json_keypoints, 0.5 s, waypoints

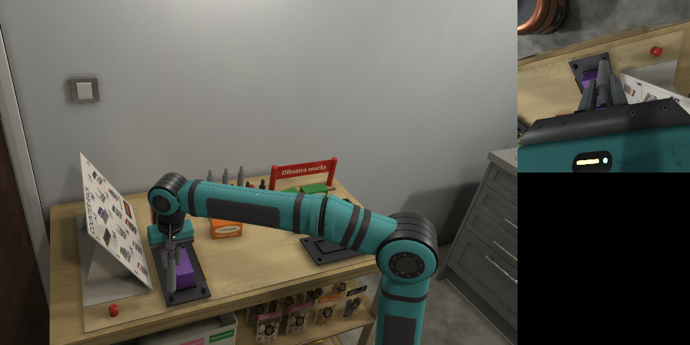R 410 549 173, 0 0 -100, -12 99 0, 24. Camera -412 613 985, 80 -28 -53, -26 -96 10
{"arm": {"points": [410.2, 549.2, 292.7, 413.1, 527.5, 172.7, 407.6, 571.0, 172.7]}}

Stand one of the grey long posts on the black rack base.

{"arm": {"points": [408.8, 550.0, 279.0, 411.2, 532.0, 159.0, 406.6, 568.7, 159.1]}}
